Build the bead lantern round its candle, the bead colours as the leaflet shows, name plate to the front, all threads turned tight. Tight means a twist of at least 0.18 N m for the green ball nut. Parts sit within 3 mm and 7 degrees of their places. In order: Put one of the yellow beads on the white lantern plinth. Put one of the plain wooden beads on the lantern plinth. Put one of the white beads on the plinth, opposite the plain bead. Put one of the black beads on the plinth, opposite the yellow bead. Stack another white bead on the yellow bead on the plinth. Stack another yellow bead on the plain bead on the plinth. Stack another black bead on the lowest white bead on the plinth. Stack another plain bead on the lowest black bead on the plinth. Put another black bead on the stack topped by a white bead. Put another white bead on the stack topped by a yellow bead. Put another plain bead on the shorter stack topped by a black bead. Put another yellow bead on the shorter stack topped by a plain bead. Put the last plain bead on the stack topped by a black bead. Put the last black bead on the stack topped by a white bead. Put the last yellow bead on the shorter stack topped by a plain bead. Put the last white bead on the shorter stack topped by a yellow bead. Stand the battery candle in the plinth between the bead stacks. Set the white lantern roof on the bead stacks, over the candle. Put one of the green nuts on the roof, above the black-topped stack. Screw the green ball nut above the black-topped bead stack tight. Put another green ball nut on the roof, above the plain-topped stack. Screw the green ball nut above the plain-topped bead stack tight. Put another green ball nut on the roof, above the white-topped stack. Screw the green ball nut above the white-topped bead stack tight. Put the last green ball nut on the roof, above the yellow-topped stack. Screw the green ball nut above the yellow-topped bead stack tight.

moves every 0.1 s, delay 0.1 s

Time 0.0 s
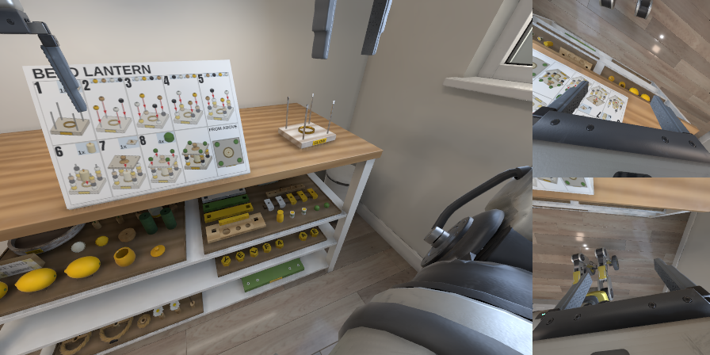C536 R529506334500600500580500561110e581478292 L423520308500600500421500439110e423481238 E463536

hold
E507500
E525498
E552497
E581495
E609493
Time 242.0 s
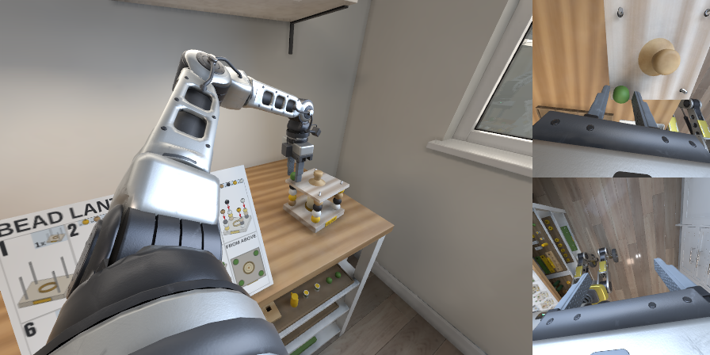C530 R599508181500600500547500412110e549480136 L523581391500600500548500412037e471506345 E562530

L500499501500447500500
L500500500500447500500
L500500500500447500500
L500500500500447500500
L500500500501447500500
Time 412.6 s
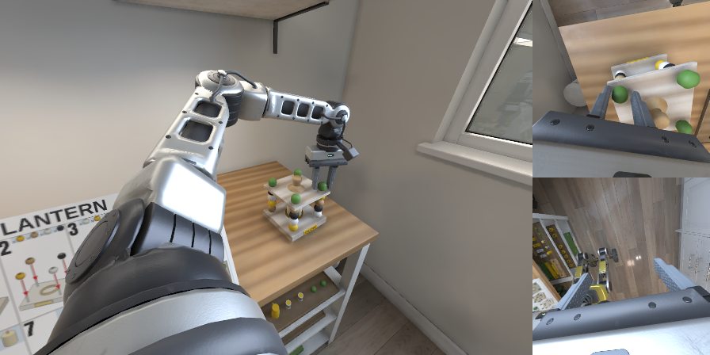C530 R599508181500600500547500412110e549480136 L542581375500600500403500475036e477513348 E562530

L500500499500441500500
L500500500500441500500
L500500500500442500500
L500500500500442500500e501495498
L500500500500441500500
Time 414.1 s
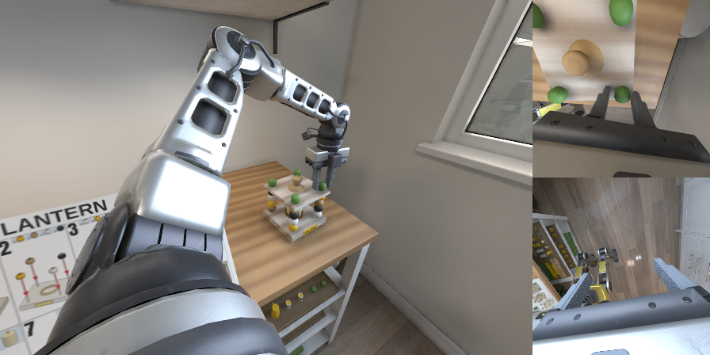C530 R599508181500600500547500412110e549480136 L542581375500600500583500556036e485499340 E562530

L500500500500454500500e497504503
L500500500500467500500
L500501500500483500500
L500500500500495500476
hold
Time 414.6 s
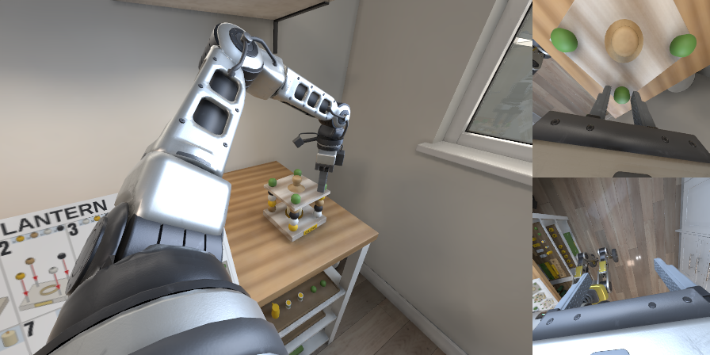C530 R599508181500600500547500412110e549480136 L542581375500600500535500594036e485499341 E562530

hold
L499500500500500500500
L499500500500504500500
L499500500500525500500
L499500500500547500500
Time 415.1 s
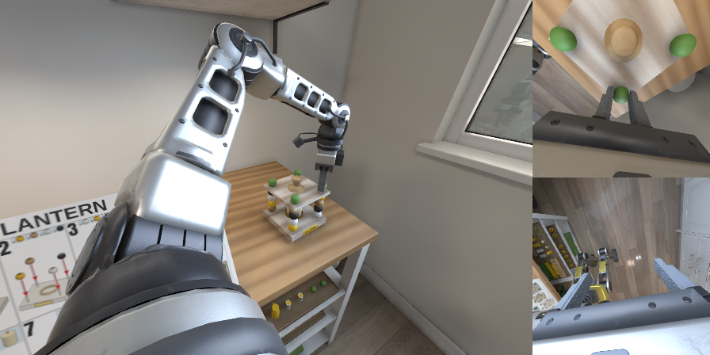C530 R599508181500600500547500412110e549480136 L542581375500600500549500587026e484500341 E562530

L499500500500557500500e491512508
L499500500500559500500
L499500501500560500500
L499500501500560500500
L499500501500559500500
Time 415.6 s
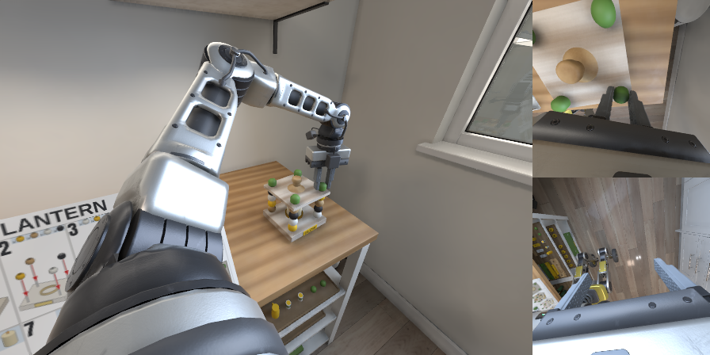C530 R599508181500600500547500412110e549480136 L542581375500600500600500507026e481504344 E562530

L499500500501559500500e494510505
L499500500501559500500
L499500500500560500500
L499500500500560500500
L498500501500559500500
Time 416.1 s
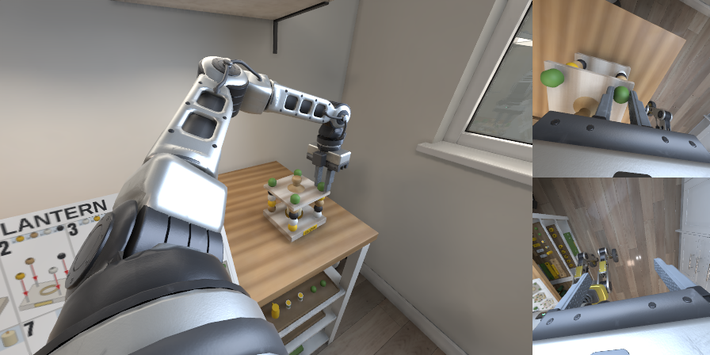C530 R599508181500600500547500412110e549480136 L542581375500600500540500408026e478509346 E562530

L498500501500559500500e497509504
L498500501500559501500
L499500500500560501500
L499500500500560500500
L498500501500559500500
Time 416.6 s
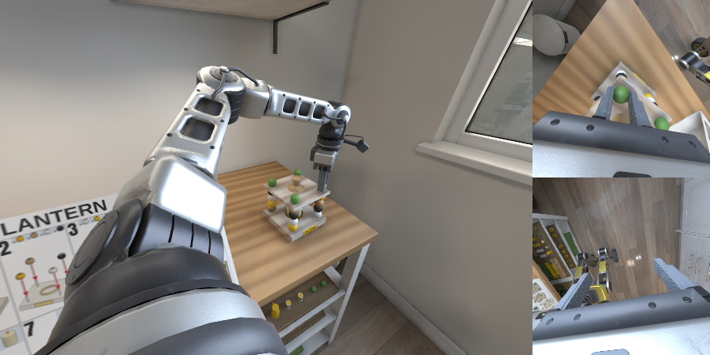C530 R599508181500600500547500412110e549480136 L542581375500600500434500424026e477512348 E562530

L498500501500559500500e497508503
L499501500500559500500
L499501500500557500500
L499500500500547500500e500498499
L499500501500534500500
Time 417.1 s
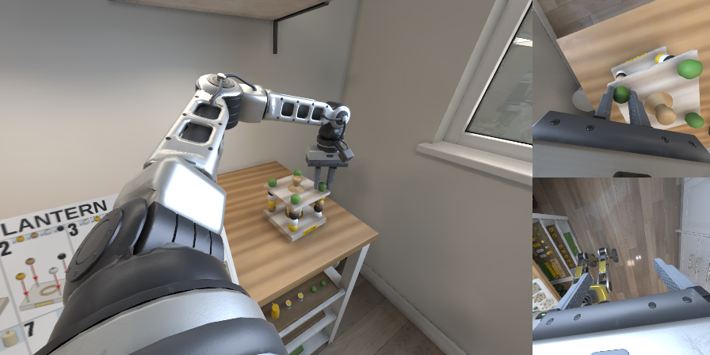C530 R599508181500600500547500412110e549480136 L542581375500600500402500518026e476514348 E562530

L499500500500518500500
hold
L499500500500501500500
hold
hold
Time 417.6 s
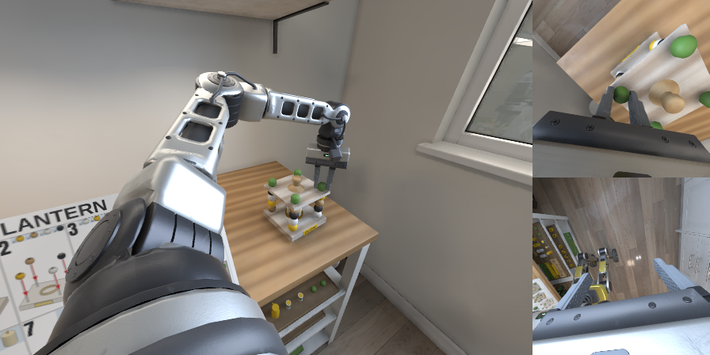C530 R599508181500600500547500412110e549480136 L542581375500600500406500534026e476514348 E562530

L499500500500500500510
hold
hold
hold
L500500500500486500500
L500500500500463500500
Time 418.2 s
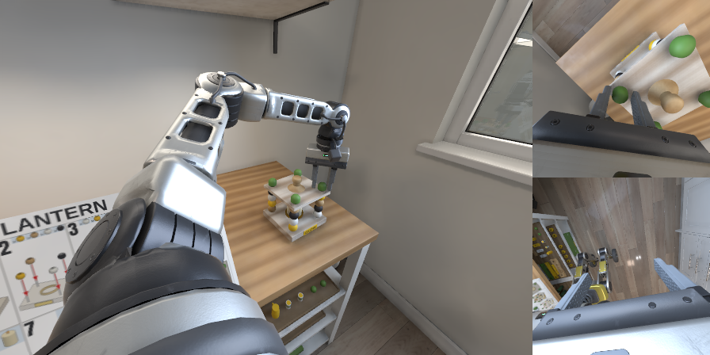C530 R599508181500600500547500412110e549480136 L542581375500600500406500534036e476514348 E562530

L500500500500447500500
L501499500500442500500
L501500500500441500500
L500500500500441500500e502496499
L500500500500442500500
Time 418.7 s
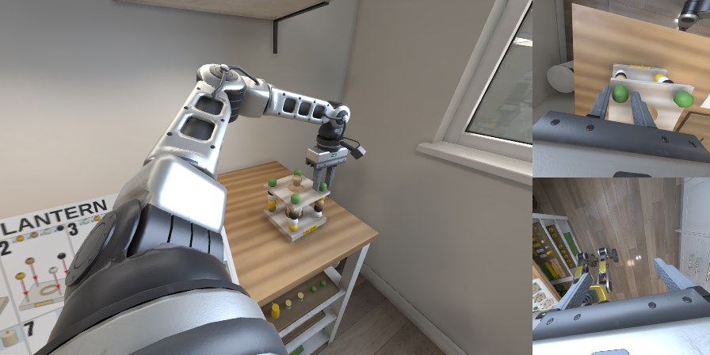C530 R599508181500600500547500412110e549480136 L542581375500600500417500445036e478511347 E562530

L500500500500442500500
L500500500500441500500
L500500500500441500500
L500500500500442500500e503494497
L500499500500442500500
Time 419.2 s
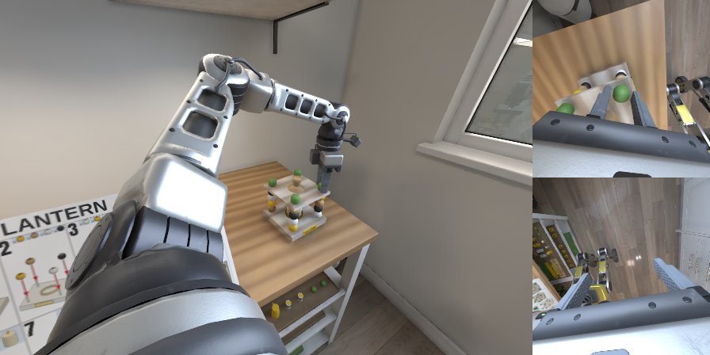C530 R599508181500600500547500412110e549480136 L542581375500600500525500403036e479507345 E562530

L500500500500441500500
L500500500500441500500
L500500500500442500500
L500500500500442500500e506492496
L500500500500442500500
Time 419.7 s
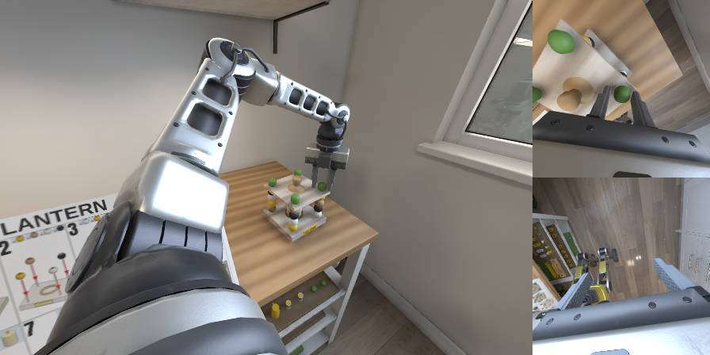C530 R599508181500600500547500412110e549480136 L542581375500600500595500469036e482502343 E562530

L500500500500441500500
L500500500500441500500e507494495
L500500500500442500500e504497497
L499500500499448500500e501499499
L500499500499460500500e500501501
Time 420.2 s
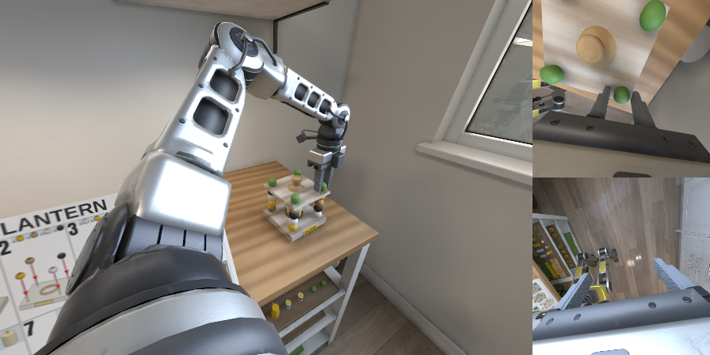C530 R599508181500600500547500412110e549480136 L542581375500600500562500579036e485498340 E562530

L500500500500475500500
L500500500500489500500
L500499500500498500476
hold
L500500500
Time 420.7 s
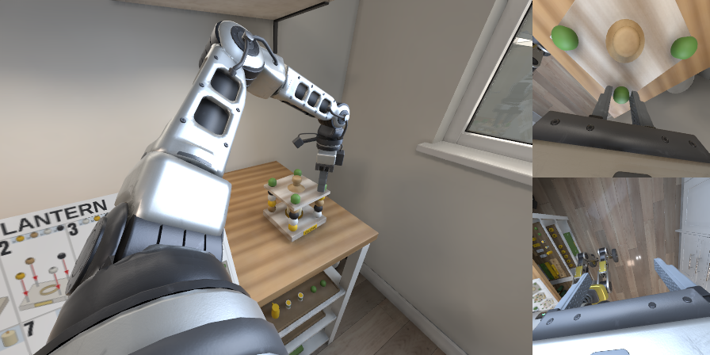C530 R599508181500600500547500412110e549480136 L542581376500600500534500594026e485498340 E562530

hold
L500500500500513500500
L500500500500537500500
L500500500500553500500
L500500500500558500500
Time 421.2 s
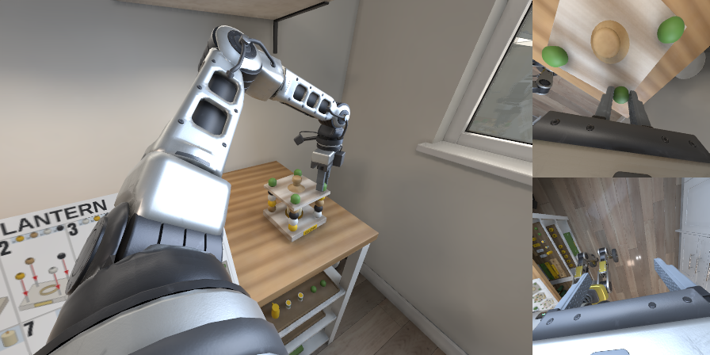C530 R599508181500600500547500412110e549480136 L542581375500600500574500568026e484501342 E562530

L500500499500559500500
L499500499500559500500e491512507
L499500499500558500500
L499500500500558500500
L499500501500559500500
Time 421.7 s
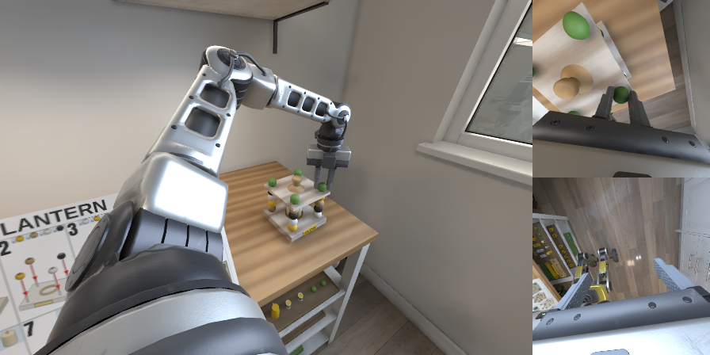C530 R599508181500600500547500412110e549480136 L542581375500600500596500474026e480505345 E562530

L499500501500559500500
L498500501500558500500
L498501500500558500500
L498501500500559500500e495510504
L498501501500559500500
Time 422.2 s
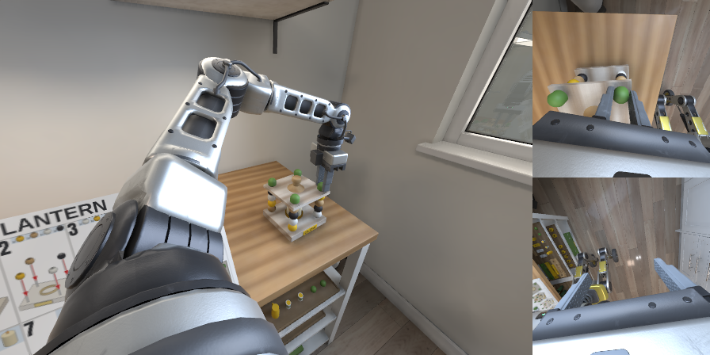C530 R599508181500600500547500412110e549480136 L543581375500600500506500400026e478510347 E562530

L498501501500558500500
L498501501500558501500
L498501500500559501500
L498501501500559500500
L498501501500558500500e497508503
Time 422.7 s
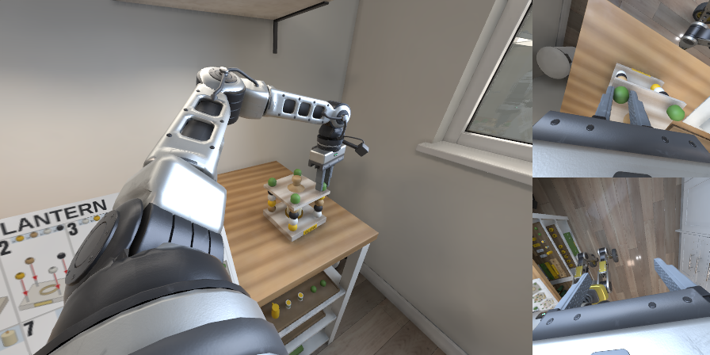C530 R599508181500600500547500412110e549480136 L543581375500600500419500441026e477512348 E562530

L498501500501558500500
L498500500501552500500
L498500500500540501500
L499501500500525501500e502497499
L499500500500511501500
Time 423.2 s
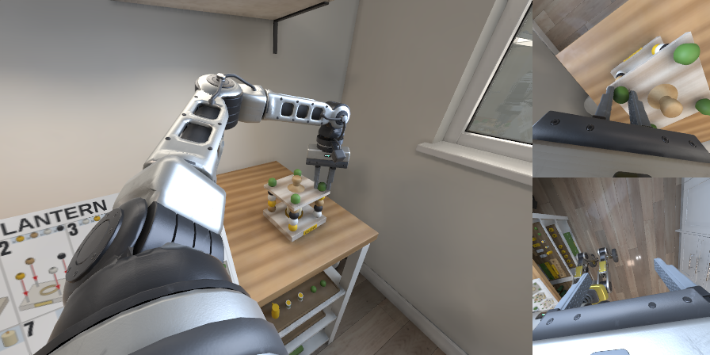C530 R599508181500600500547500412110e549480136 L542581375500600500404500529026e476515349 E562530

hold
hold
L499500500500500500510
hold
hold
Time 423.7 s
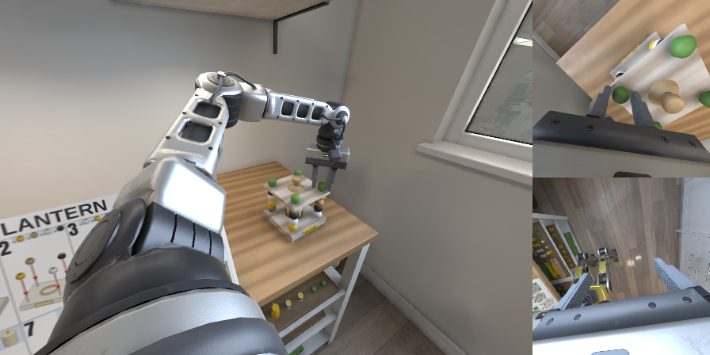C530 R599508181500600500547500412110e549480136 L542581375500600500406500534036e476514348 E562530

hold
L500500500500495500500
L500500500500475500500
L500500500500453500500
L501500500500443500500
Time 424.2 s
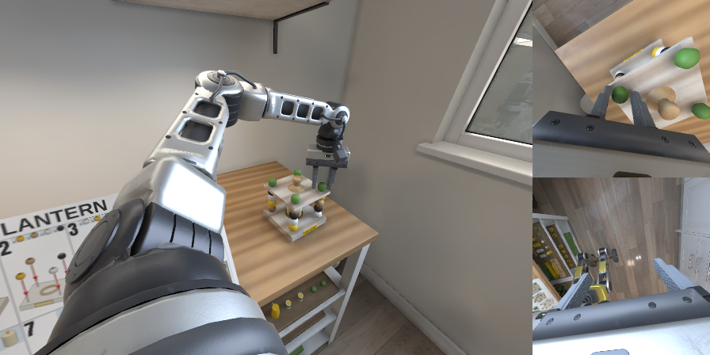C530 R599508181500600500547500412110e549480136 L542581375500600500400500508036e476514348 E562530

L500500500500442500500
L500500500500442500500
L500500500500441500500
L500500500500441500500e502495498
L500500500500442500500
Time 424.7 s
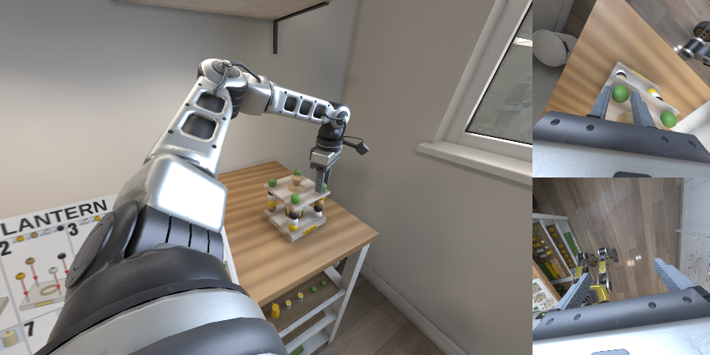C530 R599508181500600500547500412110e549480136 L542581375500600500449500414036e478509347 E562530

L500500500500442500500
L500500500500441500500
L500500500500441500500
L500500500500442500500e504494497
L500499500500442500500
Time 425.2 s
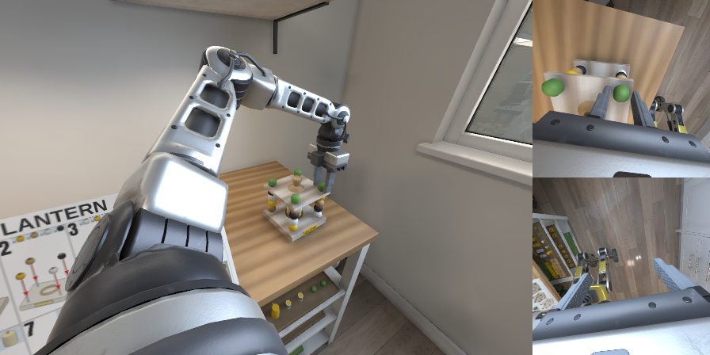C530 R599508181500600500547500412110e549480136 L542582375500600500564500423036e481505344 E562530

L500500500500441500500
L500500500500441500500
L500500500500442500500
L500500500500442500500
L500500500500441501500e506495496
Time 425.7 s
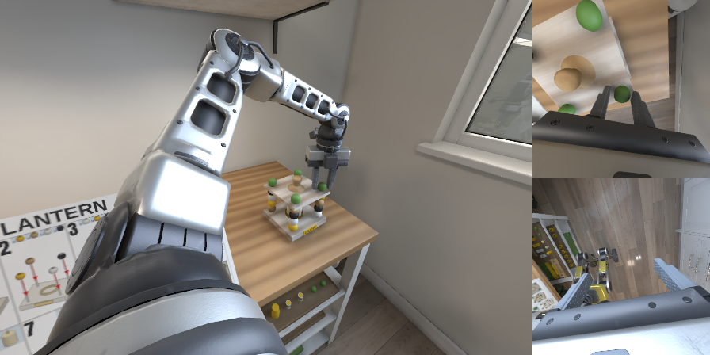C530 R599508181500600500547500412110e549480136 L542581375500600500599500514036e484500342 E562530

L500500500500441501500e503498498
L500500500500444500500e500499500
L500500500500454500500e499500500
L500500500500467500500e497503502
L500500500500483500500
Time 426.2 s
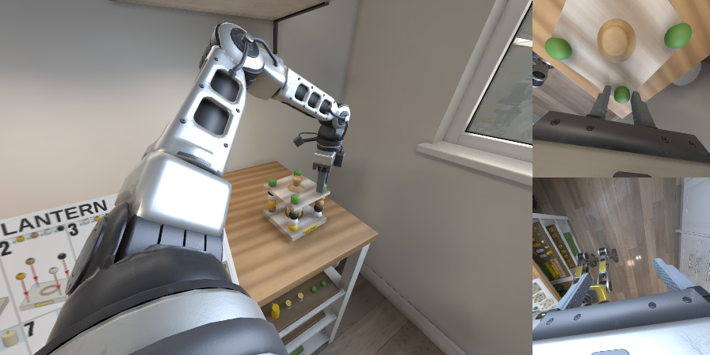C530 R599508181500600500547500412110e549480136 L542581375500600500543500590036e485499341 E562530

L500500500500495500476
hold
hold
hold
L499500500500504500500
L499500500500525500500
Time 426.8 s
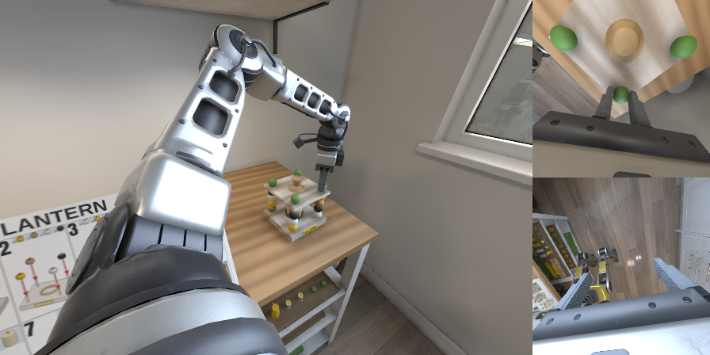C530 R599508181500600500547500412110e549480136 L542581376500600500535500594026e485500341 E562530

L499500500500547500500
L499500500500557500500
L499500500500559500500e492512507
L499500500500559500500
L499500500500558500500
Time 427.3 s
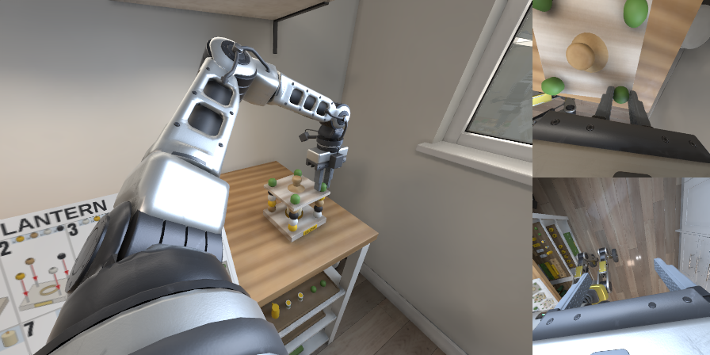C530 R599508181500600500547500412110e549480136 L542581375500600500596500528026e481505344 E562530

L499500500500558500500
L499500501500559500500
L499500501500559500500e494511505
L498500501500558500500
L498500501500558500500
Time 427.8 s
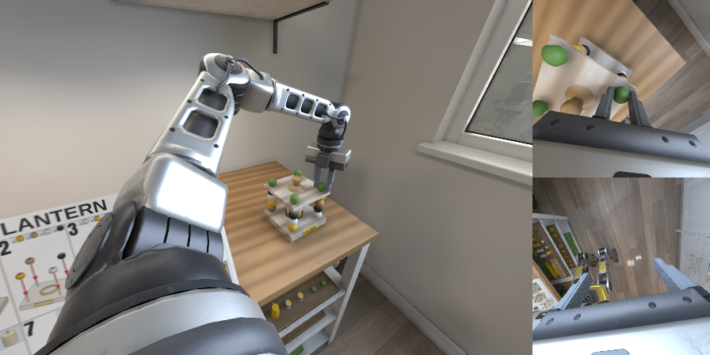C530 R599508181500600500547500412110e549480136 L542581375500600500567500426026e478509347 E562530

L498500501501559500500
L498501501501559500500
L498501501500559500500
L498501500500559501500e498508503
L498501500500558501500
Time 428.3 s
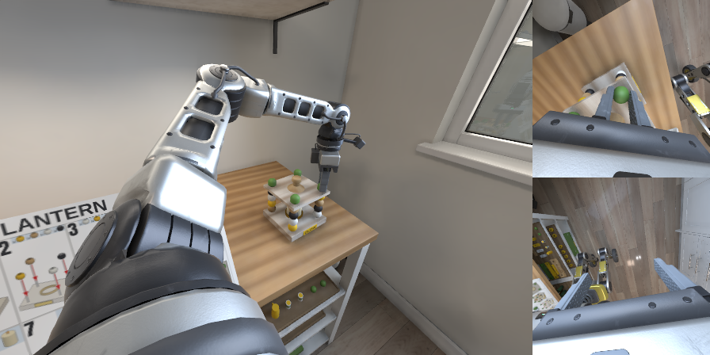C530 R599508181500600500547500412110e549480136 L542581375501600500473500404026e477512347 E562530

L498500501500558500500
L498500501500559500500
L499501501501559500500
L499501501501556500500
L498500501500546500500
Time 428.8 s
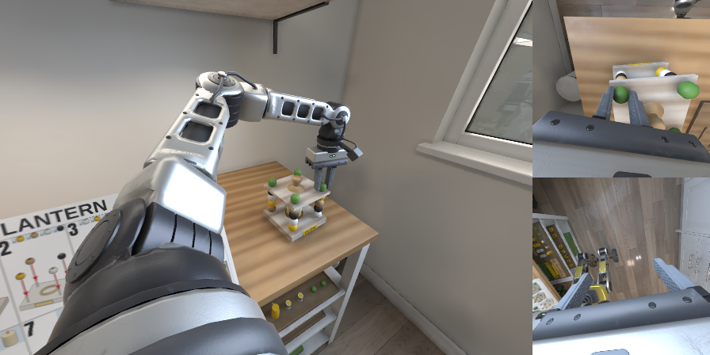C530 R599508181500600500547500412110e549480136 L542582375500600500402500482026e476514348 E562530

L499500501500533500500
L499500501500518500500
hold
hold
L499500500500499500510
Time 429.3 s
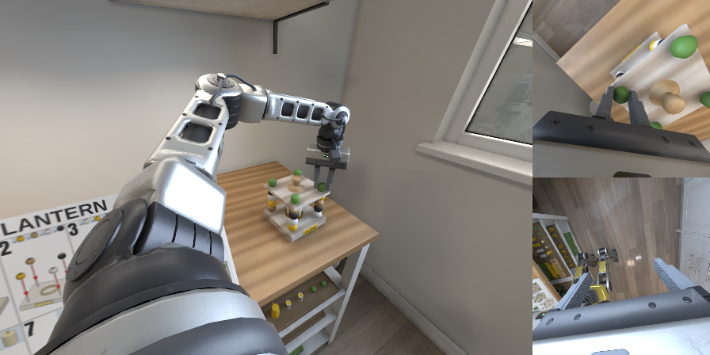C530 R599508181500600500547500412110e549480136 L542582375500600500406500534026e476515349 E562530

hold
hold
L500500501500500500500
L500500500500496500500
L500500500500475500500
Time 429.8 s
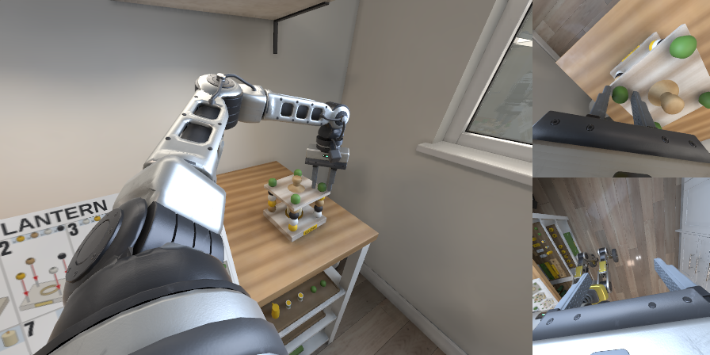C530 R599508181500600500547500412110e549480136 L542582376500600500406500533036e476515348 E562530

L500500500500453500500
L501499500500443500500
L501500500500442500500
L500500500500442500500
L500500500500441500500
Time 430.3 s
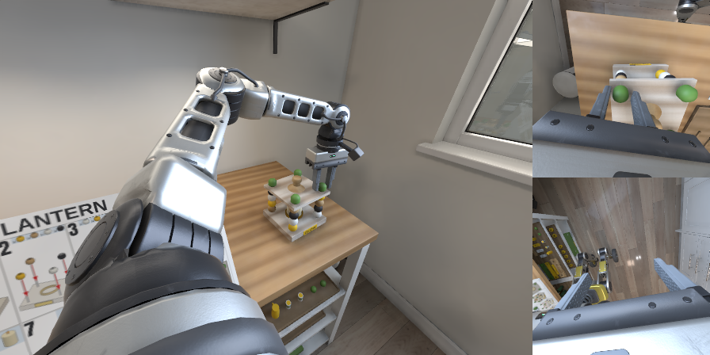C530 R599508181500600500547500412110e549480136 L542582375500600500411500455036e477512348 E562530

L500500500500441500500
L500500500500441500500e502496498
L500500500500441500500
L500500500500442500500
L500499500500442500500
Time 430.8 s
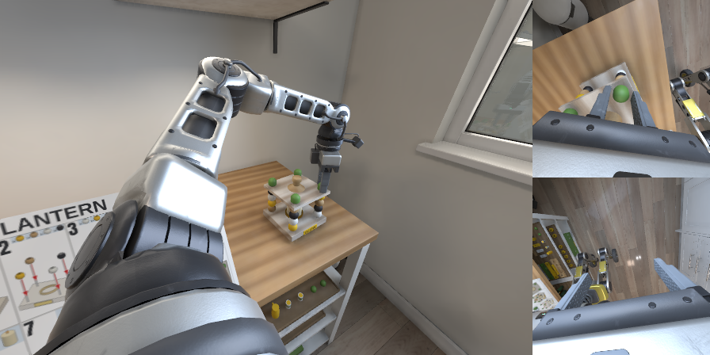C530 R599508181500600500547500412110e549480136 L542581375500600500514500401036e479507346 E562530

L500500500500442500500
L500500500500441500500e504493497
L500500500500441500500
L500500500500442500500
L500500500500442500500
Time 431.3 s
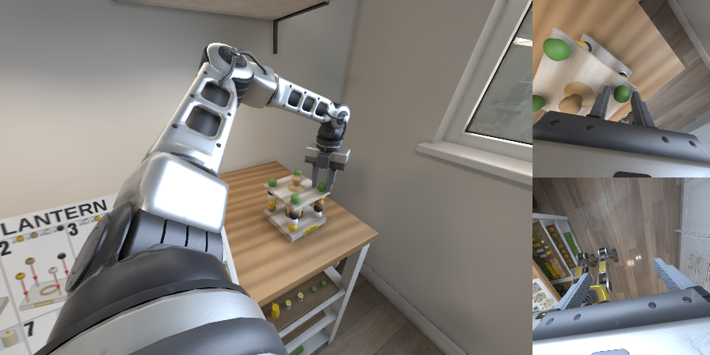C530 R599508181500600499547500412110e549480136 L542582375500600500595500469036e482503343 E562530

L500500500500441500500
L500500500500441500500
L500500500500442500500e505496497
L500500500500444500500e501499499
L499500500499454500500e499501501
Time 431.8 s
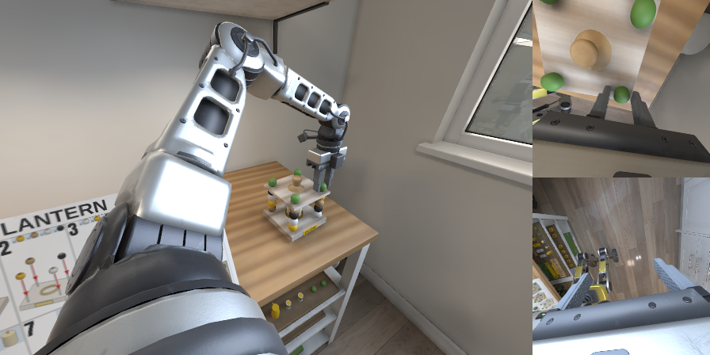C530 R599508181500600500547500412110e549480136 L542581376500600500577500564036e485499341 E562530

L500500500500467500500e499501501
L500500500500482500500
L500500500500495500476
hold
hold
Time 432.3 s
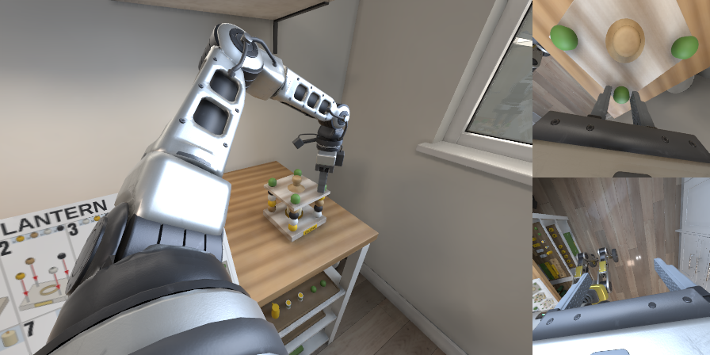C530 R599508181500600500547500412110e549480136 L542582375500600500534500594026e485499341 E562530

hold
L500500500500503501500
L500500500500519501500
L500500500500536500500
L500500500500544500500
